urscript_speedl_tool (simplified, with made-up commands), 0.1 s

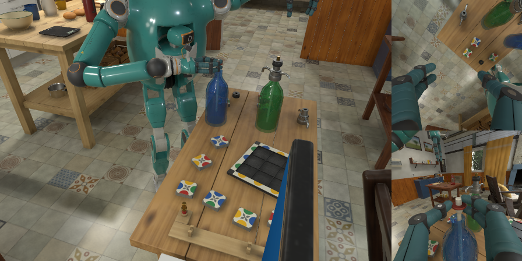R 85 436 1047, 97 0 23, 23 1 -97, 16, tips 0 -16 145, 12 16 146, -12 17 146. L 430 297 1243, 1 100 0, -94 1 -34, 80, tips 0 49 146, 12 -47 147, -12 -47 147. Base. Camera 708, 0 59 81, 100 -1 0

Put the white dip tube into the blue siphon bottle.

right: speedl(in_tool([-0.034, -0.008, 0.002, 0.00, 0.00, 0.00]), a=5)
right: rq_move(253)
right: set_thumb([0.000, 0.000, 0.000])
right: set_index([0.000, 0.000, 0.000])
right: set_middle([0.000, 0.000, 0.000])
left: speedl(in_tool([0.000, 0.000, 0.000, 0.00, 0.00, 0.00]), a=5)
left: rq_move(94)
left: set_thumb([0.000, 0.000, 0.000])
left: set_index([0.000, 0.000, 0.000])
left: set_middle([0.000, 0.000, 0.000])
set_base([0.000, 0.000, 0.00])
